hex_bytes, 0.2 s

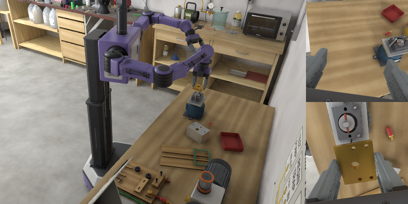R 315 696 1315, -1 100 -1, 91 0 -42, 56. L 356 601 1642, 48 64 -59, -78 0 -63, 94. Base. Camera 934, 3 53 85, 100 -6 0

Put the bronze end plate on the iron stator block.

9577C188D7FD80485D836800800800800800800000800800800
